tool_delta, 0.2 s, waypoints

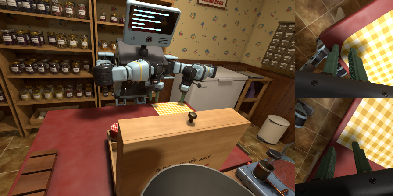R 87 425 832, 7 100 0, 90 -7 -43, 31. L 302 447 906, -2 100 -4, -43 -4 -90, 19. Base. Camera 468, 5 45 89, 99 -11 0

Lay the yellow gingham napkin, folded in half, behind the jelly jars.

R500500500 L500500500500500500512 B500500500
